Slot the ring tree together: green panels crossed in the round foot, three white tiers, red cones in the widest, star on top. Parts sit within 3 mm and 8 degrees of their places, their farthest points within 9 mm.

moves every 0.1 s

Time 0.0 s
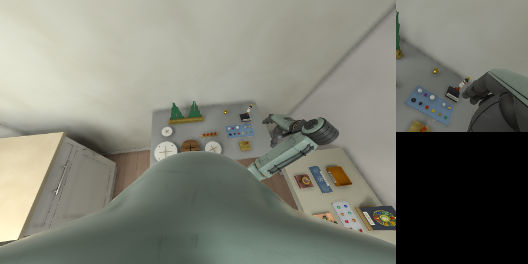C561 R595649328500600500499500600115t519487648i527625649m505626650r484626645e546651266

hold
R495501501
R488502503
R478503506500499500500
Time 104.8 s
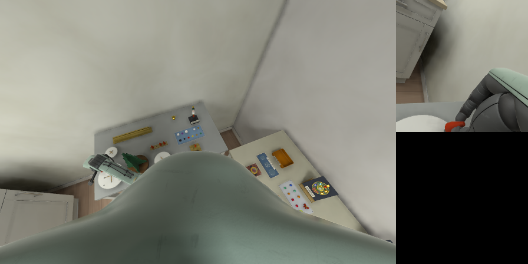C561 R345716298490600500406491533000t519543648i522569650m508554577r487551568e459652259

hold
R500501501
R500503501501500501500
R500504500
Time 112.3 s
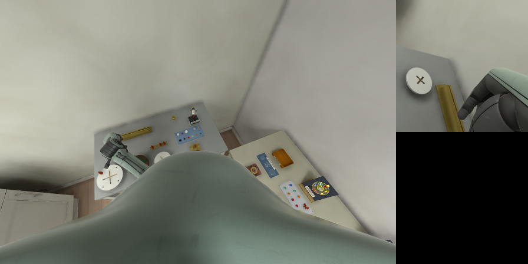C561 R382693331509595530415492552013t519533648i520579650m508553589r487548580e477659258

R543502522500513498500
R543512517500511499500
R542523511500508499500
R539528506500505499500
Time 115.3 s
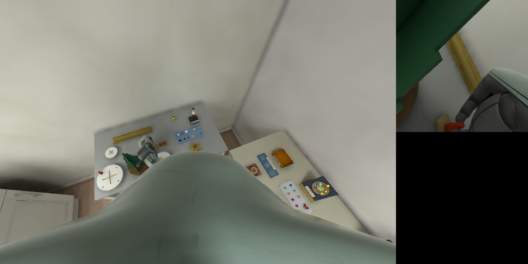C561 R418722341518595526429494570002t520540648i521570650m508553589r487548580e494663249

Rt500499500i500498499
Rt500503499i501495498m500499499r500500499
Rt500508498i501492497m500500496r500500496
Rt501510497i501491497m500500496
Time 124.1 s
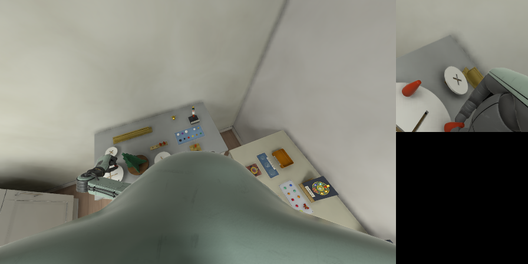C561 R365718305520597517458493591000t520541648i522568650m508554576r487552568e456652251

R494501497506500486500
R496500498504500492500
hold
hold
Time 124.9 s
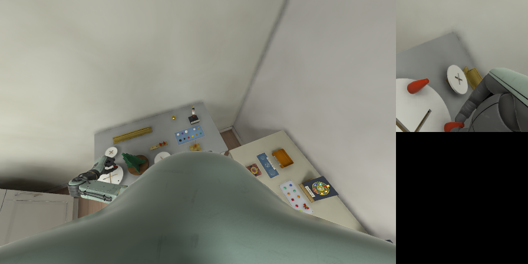C561 R364718303528594520458493590000t520541648i522568650m508554576r487552568e448647251

R500501496
R500502499
R499504499501500498500
R499505499501500497500t501509497
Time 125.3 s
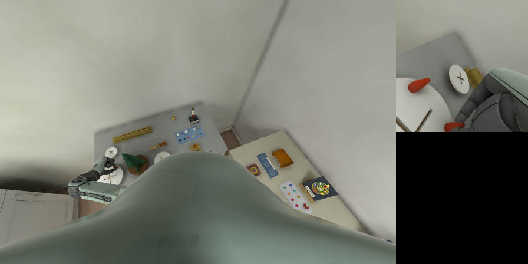C561 R363718302529593521458493590000t520542648i522568650m508554576r487552568e447647250

R501504500499500501500
R503503501497500505500
R502501500498500503500
R501499500501500498500
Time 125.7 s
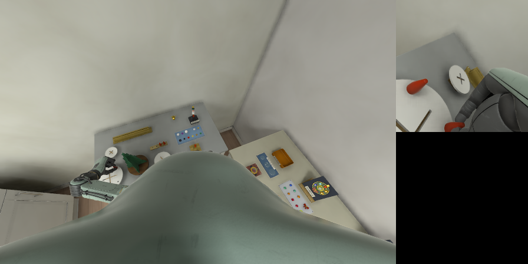C561 R363718302526595519458494590000t520542648i522568650m508554576r487552568e448648251

R499499503
R499499508
R500499510
R500499509
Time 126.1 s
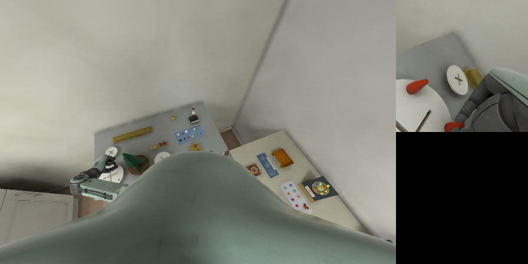C561 R364718305528594520458494590000t520541648i522568650m508554576r487552568e447647252

hold
hold
hold
R500500500
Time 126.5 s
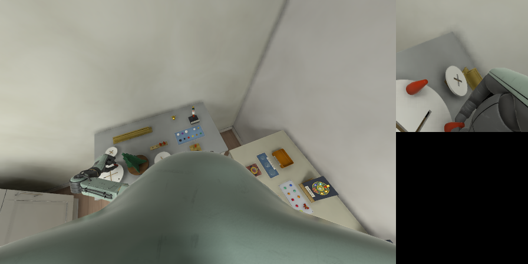C561 R364718306528594520458493590000t520541648i522568650m508554576r487552568e447647252

hold
Rt501507498i501494498
Rt500502499i500498499
Rt500499500i500501500
hold
Rt500499500i500501500
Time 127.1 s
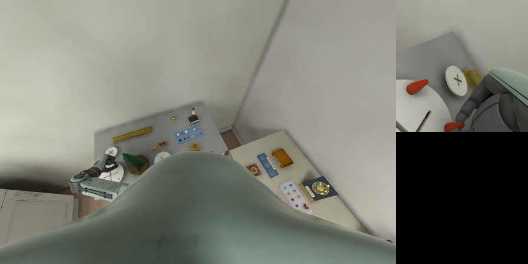C561 R364718306528594520458493590003t519540648i522569650m508554576r487552568e447647252

Ri500501500
Rt500497500i499503500
Rt500495500i499507500m500499503r500499503
Rm500498505r500499506
Rt500498501m500499509r500499506
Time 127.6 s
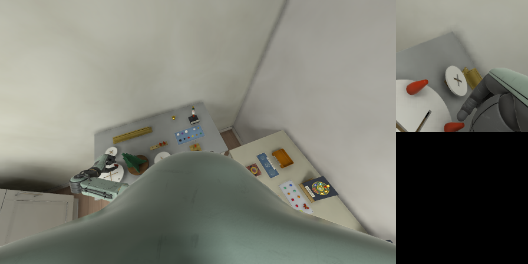C561 R363718306528594520458493590010t519535648i521576650m508552580r487551572e447647252

R500499500r500499506
R498493499m500501505r500498505
R496486497r500498505
R495478496m499500503
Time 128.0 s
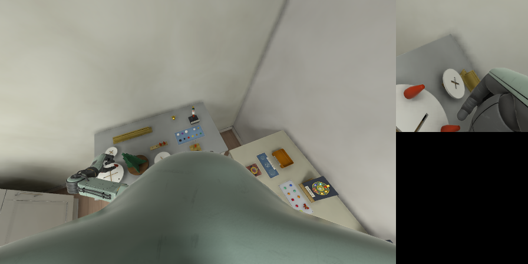C561 R362714305528594520458493590011t519535649i521577650m508553587r487548579e447647252

R494474496
R495478496m500500502
R497484497
R499492499m500500501
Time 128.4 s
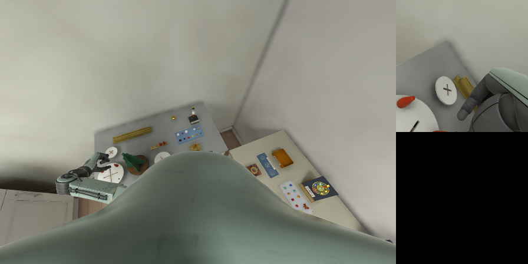C561 R360705304527594520458493590011t519535649i521577650m508553589r487548579e446646251

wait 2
R500500500
R500499500
R500495500e499494500
R500487500e499486500
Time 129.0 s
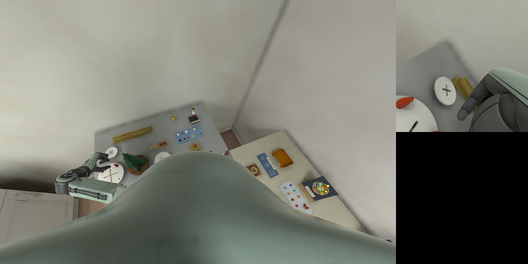C561 R360705304528594520458493590011t519535649i521577650m508553590r487548579e446646251

R500480500e499480500
R500476500e500479500
R500475500e500480500
R501478500e500480500
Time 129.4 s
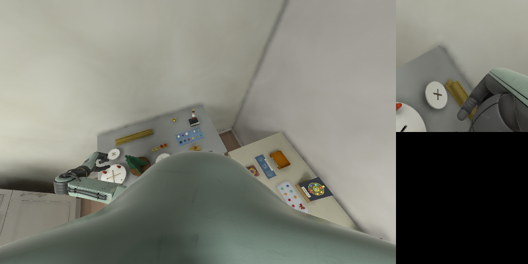C561 R360703304528594520458493590011t519535649i521577650m508553590r487548579e446646251

R501485500e500479500
R500494500
hold
hold
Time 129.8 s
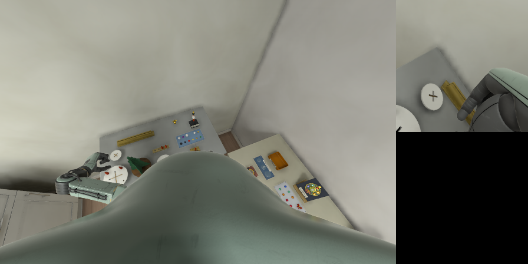C561 R360705304528594520458493590011t519535649i521577650m508553590r487548579e446646251

hold
hold
R501501498499496496500t500499500i499502500
R500502496498491492500
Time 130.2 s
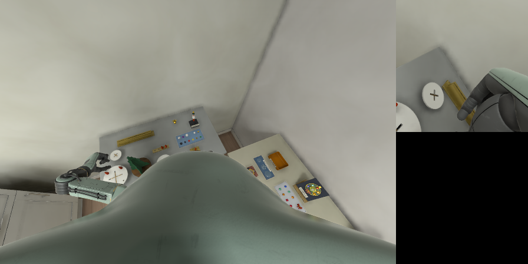C561 R361705303531593520454496588012t519534649i520578650m508553590r487548579e445646251

R500504493497485488500i500501500
R501505491496481485500
R502506491496479484500
R503507491497477484500
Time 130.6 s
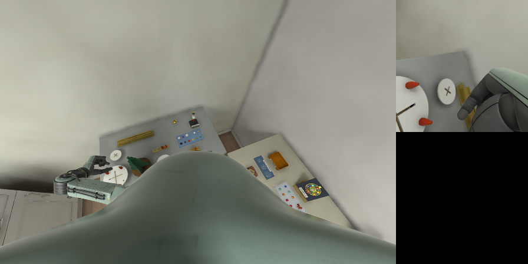C561 R362707300545585527431514571012t519534649i521578650m508553590r487548579e444645251

R505508490497477485500
R505508490496477485500
R505507490496477485500
R505507490496477485500
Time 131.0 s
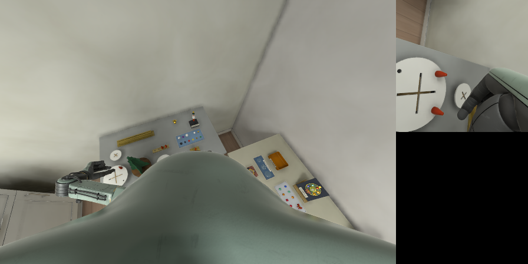C561 R364710296552576540416535542012t519534649i521578650m508553590r487548579e445646251

R505508490497477485500
R506508490497477486500
R506508489497476486500
R506507489497476486500
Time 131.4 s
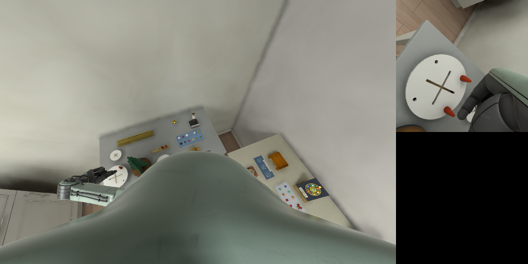C561 R366714292550566556417555509012t519534649i521578650m508553590r487548579e446647249

R507507490497476487500
R507507490497476488500
R507507490497475488500
R508507490497475489500
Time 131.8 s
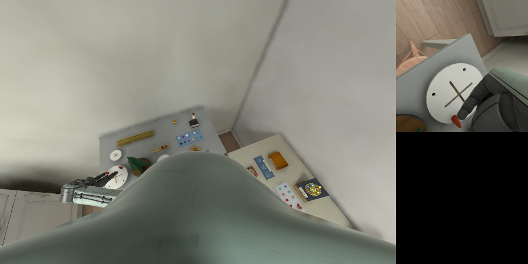C561 R369717288537560570432569476012t519534649i521578650m508553590r487548579e449649248

R508507491497475489500
R508507491498474490500
R507507491498474490500
R507507491497474490500
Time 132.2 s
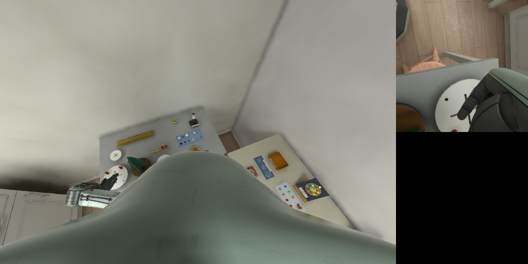C561 R371720284516559579458577452013t519534649i521578650m508553590r487548579e454652246

R507507492497474491500
R507507493498474492500
R507507493498474492500
R506507493498473492500
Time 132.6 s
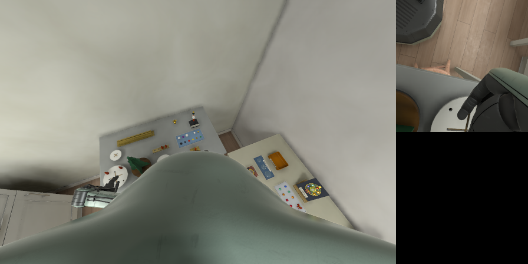C561 R373723281491561579491578438013t519534649i521578650m508553590r487548579e460655246

R506507493498473493500
R505507494498473494500
R505508495497473494500
R503507495498473494500
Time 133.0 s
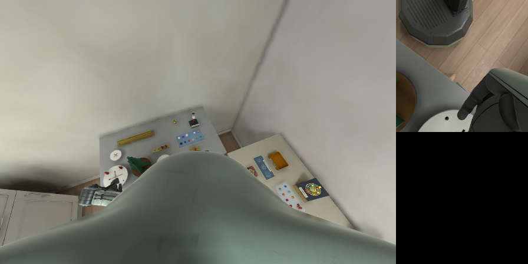C561 R374726278469565569521576438013t519534649i521578650m508553590r487548580e465657246

R503507495498474494500
R502507496498475495500
R501506497498480497500
R501504498499487498500
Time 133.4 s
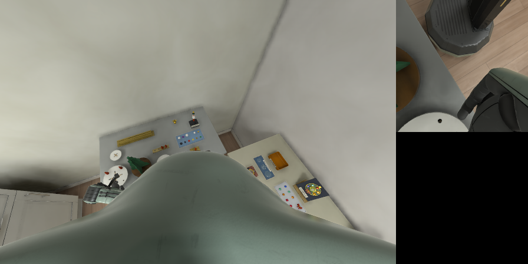C561 R374729275450570551549571449013t519534649i521578650m508553590r487548580e468658246

R500501499499493499500
R500500500
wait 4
R501500500
hold
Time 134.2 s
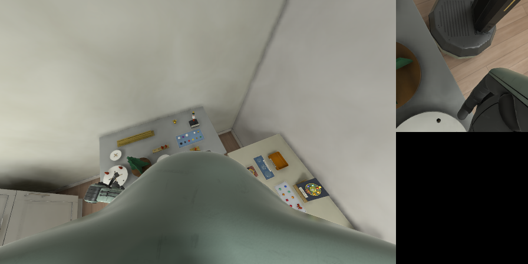C561 R374730275449571549551571451013t519534649i521578650m508553590r487548580e469658246

hold
hold
R500506500
R500513500
R499518501
